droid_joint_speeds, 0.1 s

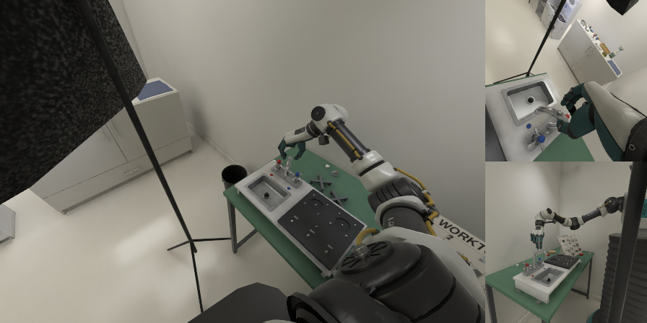R joints 18 60 85 84 -78 -45, 456 -500 1048, 1 -2 -100, 75 66 -1, 30, tips 15 24 124, 24 69 125, 6 69 125, -10 40 66, -21 39 60. Torso joints 463. Base. Head -30 44. Camera 61 -48 1569, 62 -36 -70, -50 -87 0

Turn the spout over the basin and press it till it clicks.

[-0.02, -0.08, -0.09, -0.06, 0.04, -0.10, 0.82, 0.000, 0.016, -0.004, 0.004, -0.020, 0.000, 0.000, -0.016, 0.000, 0.000, 0.000, 0.000, 0.000, 0.000, 0.000, 0.000, 0.000, 0.000, 0.00, 0.00, 0.00]
